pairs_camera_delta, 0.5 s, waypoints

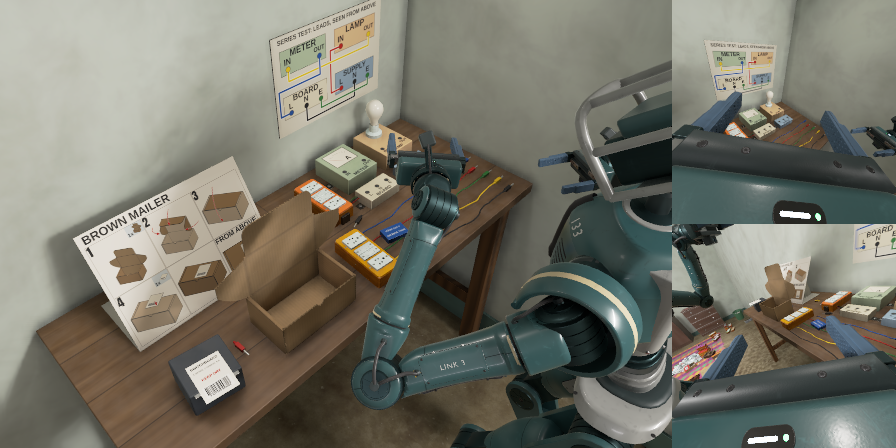R 536 -119 1349, -98 19 -7, -18 -61 77, 110. L 169 -158 1067, 3 -62 78, 100 7 2, 110. Base. Camera 1072, -2 -74 -68

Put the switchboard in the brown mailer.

R: position x=+0 y=+0 z=+0 | L: position x=+0 y=-1 z=-1 | base forward=+6 left=+15 turn_left=-0.1
